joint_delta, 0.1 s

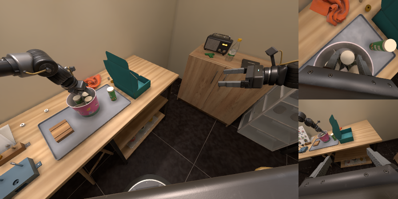R joints -6 79 27 121 -51 19 -95, 480 -392 311, 59 67 -44, 72 -69 -8, 110. L joints 104 38 -121 86 -50 -1 -54, 663 324 124, 36 -8 -93, -23 -97 0, 52. Torso joints 725. Base. Camera 128 -10 618, 65 -8 -75, -13 -99 0

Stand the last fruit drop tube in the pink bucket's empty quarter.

R500500498498501501498500 L528475518510461510539512 B500500500
